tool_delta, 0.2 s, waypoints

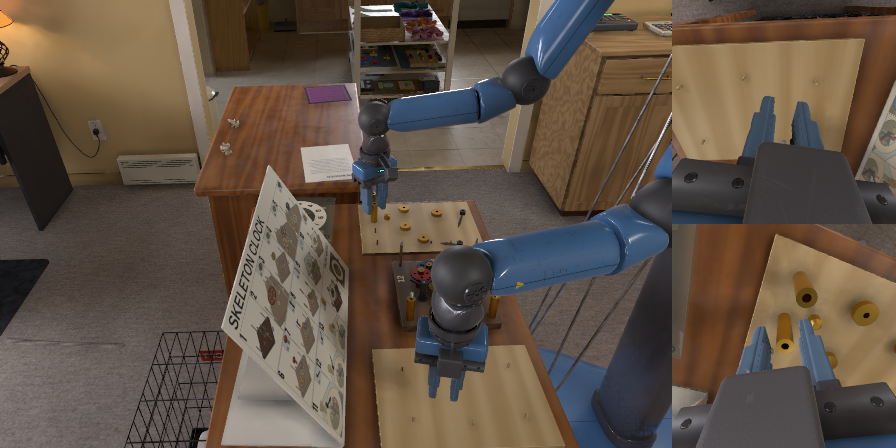R 75 697 1052, 1 100 0, 85 0 52, 30. L 147 661 497, 0 100 0, -98 0 20, 20. Base. Camera 752, -1 58 81, 100 2 0

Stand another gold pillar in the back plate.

R500501505 L500500500 B500500500
